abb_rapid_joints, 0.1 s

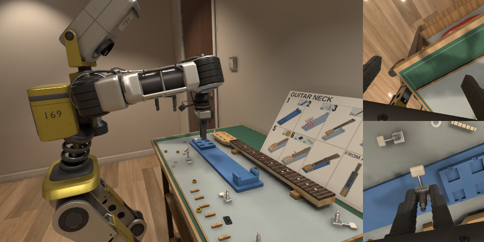R joints 98 19 -107 89 -82 76 -95, 457 -49 101, -1 0 -100, 29 96 -1, 19. L joints 101 67 -99 100 -85 91 -110, 437 348 164, 0 0 -100, 60 -80 0, 110. Torso joints 390. Base. Camera 42 -797 402, 38 89 -26, 91 -41 -8
T_ROB_R: MoveAbsJ [97.7,18.9,-106.8,89.0,-81.9,76.3,-95.2], vmax, fine, tool0;
T_ROB_R: g_MoveTo 18.8;
T_ROB_L: MoveAbsJ [101.3,66.6,-98.9,99.7,-85.2,90.6,-110.3], vmax, fine, tool0;
T_ROB_L: g_MoveTo 110.0;
Set_torso [390.3];
Set_base [0.0,0.0,0.0];

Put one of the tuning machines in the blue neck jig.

T_ROB_R: MoveAbsJ [95.5,11.5,-105.7,80.5,-82.1,76.6,-103.4], vmax, fine, tool0;
T_ROB_R: g_MoveTo 0.0;
